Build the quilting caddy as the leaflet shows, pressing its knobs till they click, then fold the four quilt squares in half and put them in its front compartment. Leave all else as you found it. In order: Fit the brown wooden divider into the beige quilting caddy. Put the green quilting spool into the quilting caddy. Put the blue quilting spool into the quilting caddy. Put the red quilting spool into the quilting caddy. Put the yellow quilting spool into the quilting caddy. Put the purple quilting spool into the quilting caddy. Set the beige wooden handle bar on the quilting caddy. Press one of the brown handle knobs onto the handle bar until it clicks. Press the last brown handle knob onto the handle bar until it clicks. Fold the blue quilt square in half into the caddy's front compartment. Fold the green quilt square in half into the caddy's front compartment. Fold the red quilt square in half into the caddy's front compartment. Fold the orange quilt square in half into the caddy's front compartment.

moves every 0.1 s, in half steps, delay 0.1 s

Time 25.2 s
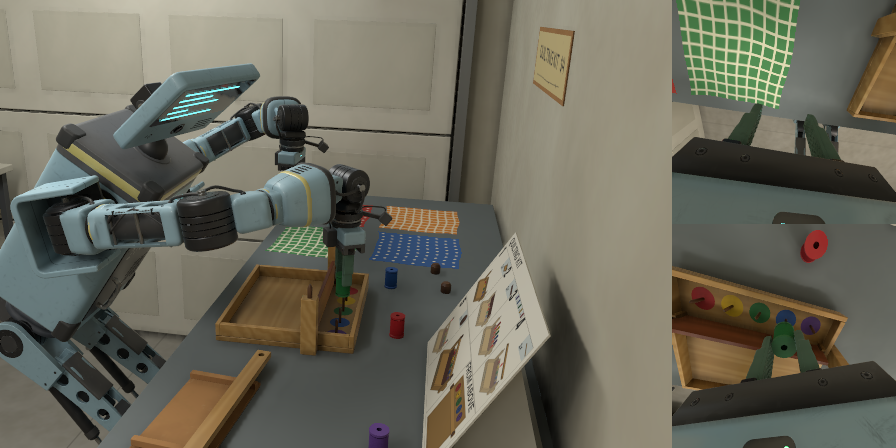C519 R503637562500600500532500405029e440589518 L467622668500600500477500403059e434582737

R503528536
R502526518
R501518510
hold
hold
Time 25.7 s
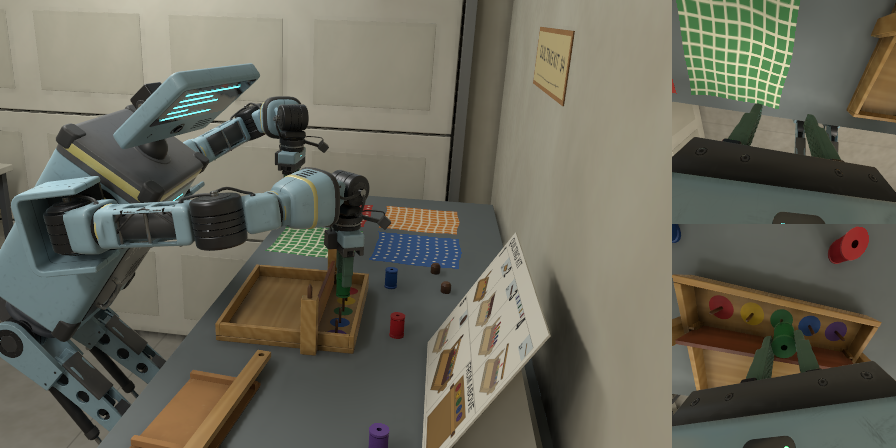C519 R504643572500600500529500404029e443592524 L467621668500600500477500403059e434582737

hold
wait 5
R502500502
R504502504
R502504504
R500504502
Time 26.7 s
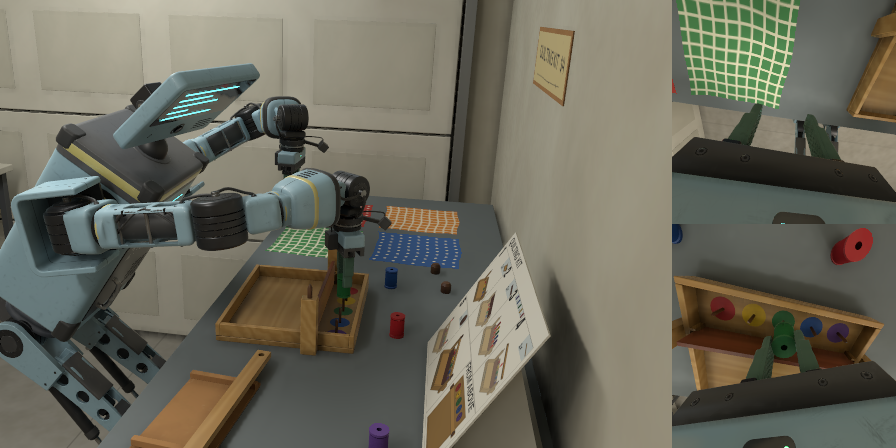C519 R504643572500600500529500404029e444592525 L467621668500600500477500403059e434582737

R500506500
R500508500
R500510500
R500510500
R500510500
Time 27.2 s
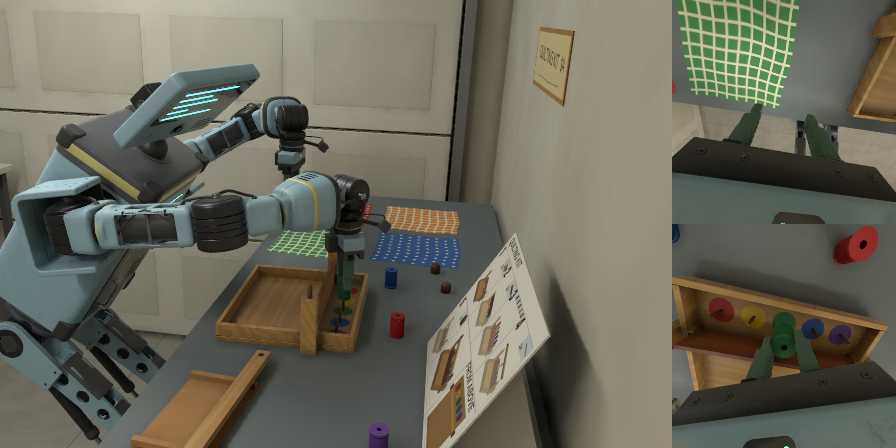C519 R504645573500600500529500404029e444593525 L467621668500600500477500403059e434582737

R500510500
R500514500
R500518500
R500518500
R500518500
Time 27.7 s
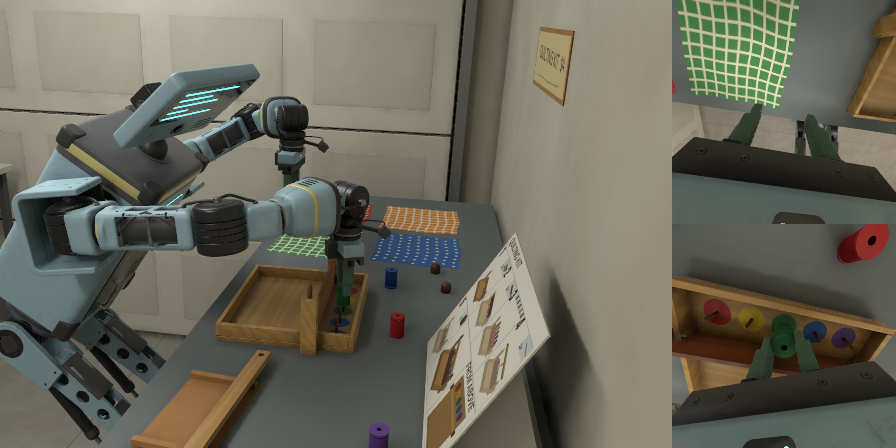C519 R504649573500600500529500404029e444595525 L467621668500600500477500403059e434582737

R500516500
R500514500
R500510500
R500508500
hold
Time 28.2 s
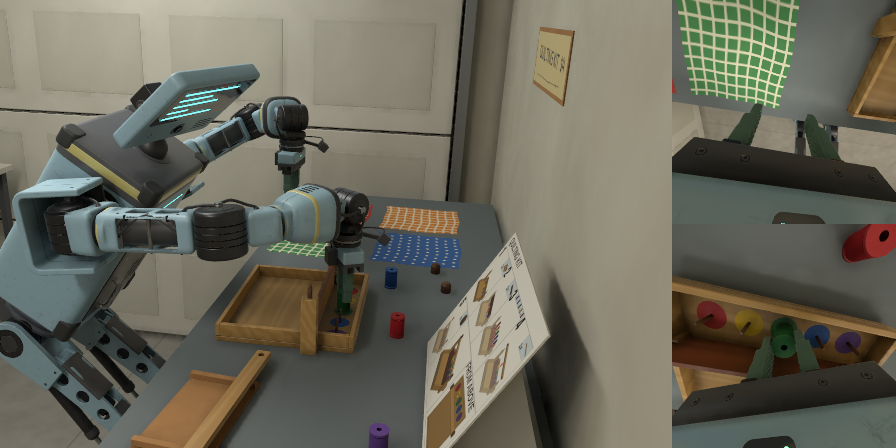C519 R504653572500600500529500404029e444597524 L467621668500600500477500403059e434582737

R500502500
R500502500
hold
hold
R500500500500500500512
hold
